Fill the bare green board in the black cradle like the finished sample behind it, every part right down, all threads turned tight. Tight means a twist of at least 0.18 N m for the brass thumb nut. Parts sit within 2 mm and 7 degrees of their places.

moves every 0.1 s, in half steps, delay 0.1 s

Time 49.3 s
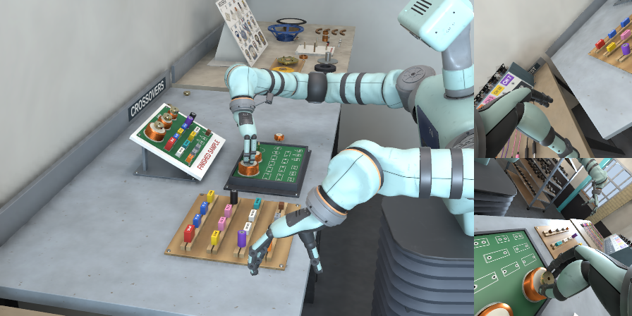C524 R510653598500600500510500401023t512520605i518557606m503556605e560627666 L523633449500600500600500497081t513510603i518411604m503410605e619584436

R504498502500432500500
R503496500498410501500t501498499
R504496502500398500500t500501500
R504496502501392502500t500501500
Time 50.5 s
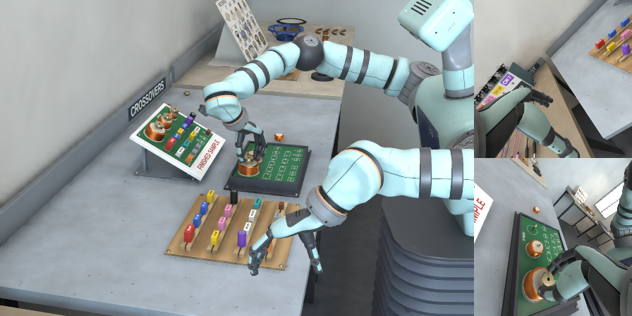C524 R511653599500600499568500573029t513518604i518560606m504560606e548590627 L523633449500600500600500496081t513510603i518411604m503410605e619584436

R503498503501392502500e512468514
R501498502500392500500
R500498503500394500500
R501496502498394501500
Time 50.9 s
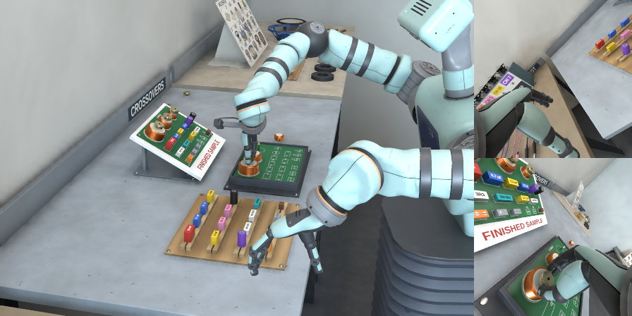C524 R511653599501600500502500600029t513518604i518560606m504560606e551584630 L523633449500600500600500496081t513510603i518411604m503410605e619585436

R501496502498394501500e517490562
R501496502500394500500
R501498502500392500500
R501496502499392498500
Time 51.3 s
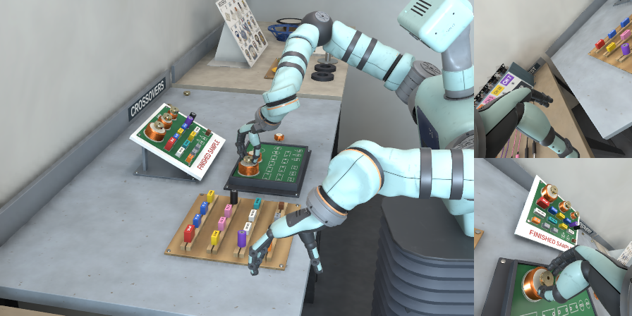C524 R510653599500600501428500569029t513518604i518560606m504560606e555580643 L523633449500600500600500496081t513510603i518411604m503410605e619585436

R503496500499394498500
R503498500497394500500
R501498502497396500500
R500498503497404500500
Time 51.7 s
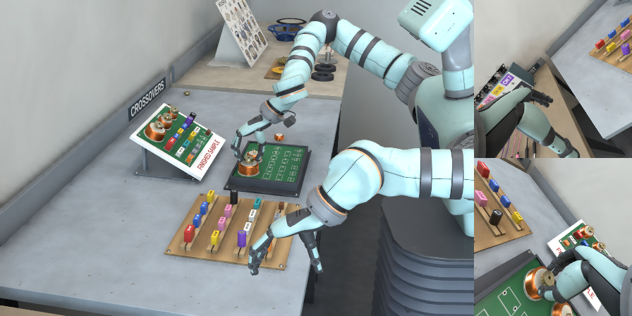C524 R511653598500600501401500485029t513518604i518560606m504560606e565584665 L523633449500600500600500496081t513510603i518411604m503410605e619585436

R500498503497420500500
R500496503497454500500
hold
hold
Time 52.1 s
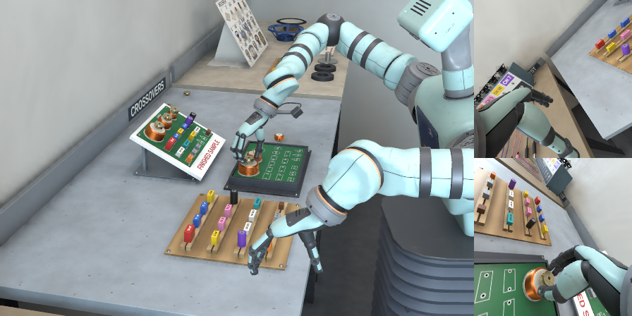C524 R511653598500600500414500448029t513518604i518560606m504560606e568586671 L523633449500600500600500497081t513510603i518411604m503410605e619585436

R501498502500500500500
hold
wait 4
R503500500
hold
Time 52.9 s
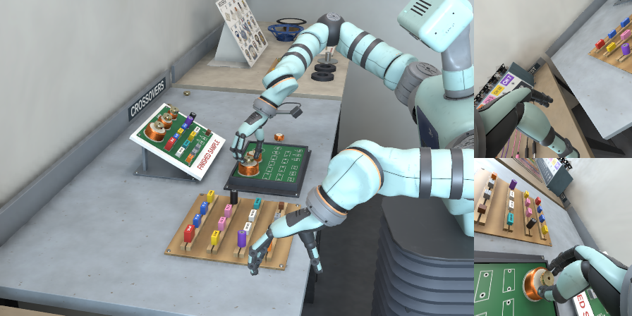C524 R510653598500600500414500448029t513518604i518560606m504560606e568586671 L523633449500600500600500497081t513510603i518411604m503410605e619585436

hold
hold
R504496502500504500500t500505500i500494500m500494500
R504496502500506500500
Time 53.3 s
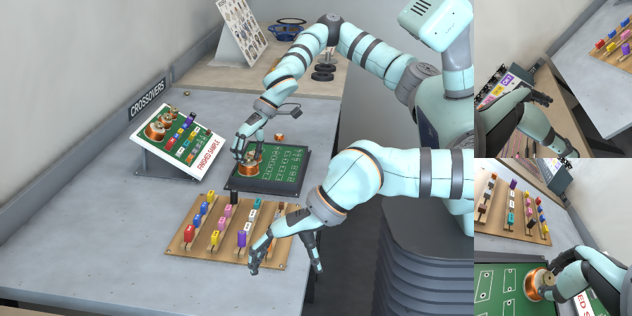C524 R511653598500600500414500449029t513518604i518560606m504560606e568587671 L523633449500600500600500497081t513510603i518411604m503410605e619585436

Ri500494500m500494500
R503498500t500504500i500499499m500499499
R503498500t500501500i500497499m500498499
Rt501507498i500493498m500496498
Rt501514496i499488497m500494498
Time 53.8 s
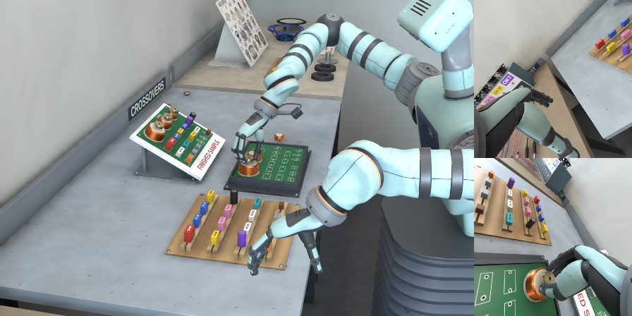C524 R511653598500600500413500451020t513523604i518555605m504555605e568586670 L523633449500600500600500497081t513510603i518411604m503410605e619585436

Rt502519494i499486496m500492497
Rt502518494
R504496502500508500500
R503498503500544500500
R503498503500582500500
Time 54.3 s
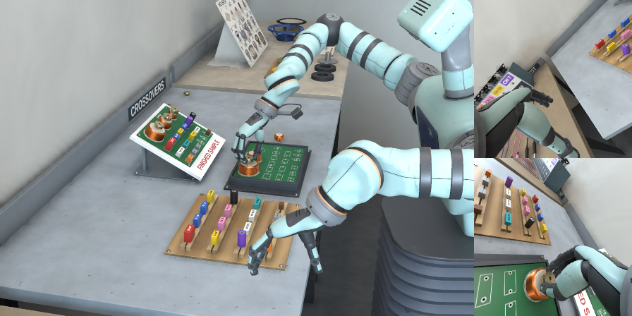C524 R511653598500600500410500457018t512524604i518554605m503554605e568586670 L523633449500600500600500497081t513510603i518411604m503410605e619585436

R501496502500600500500
R501498502500606500500e458472419
R503498503501610502500
R504496502501610502500
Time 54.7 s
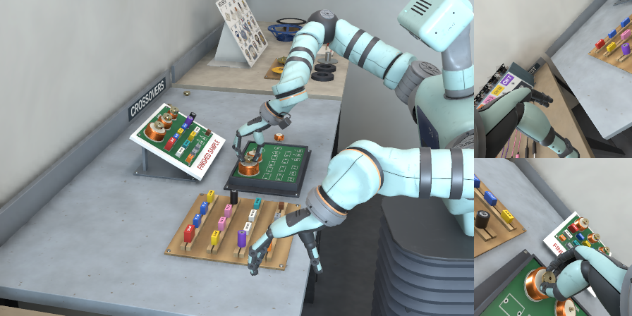C524 R510653598501600499404501530018t513524604i518554605m503554605e561582659 L523633449500600500600500497081t513510603i518411604m503410605e619585436

R504498502500608500500
R505498503502608499500
R505496503502610499500
R507498502501610502500
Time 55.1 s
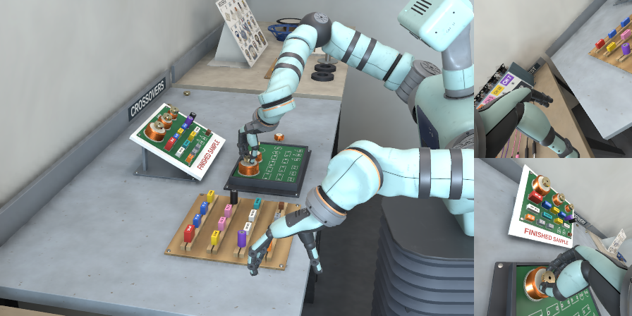C524 R510653598500600500457501590018t514524604i518554606m503554605e554580640 L523633449500600500600500497081t513510603i518411604m503410605e619584436

R507498502500608500500
R507498502500608500500e479542458
R508498501500608500500
R508498501499608498500
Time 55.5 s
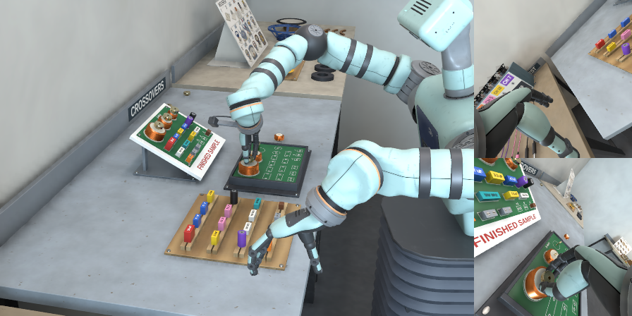C524 R511653599499600500536500593017t515524604i518554606m503553605e550586629 L523633449500600500600500497081t513510603i518411604m503410605e620584436

R507498499499608498500t499518494m500495498
R507498499500608500500
R507498499500610500500
R507498499499610498500
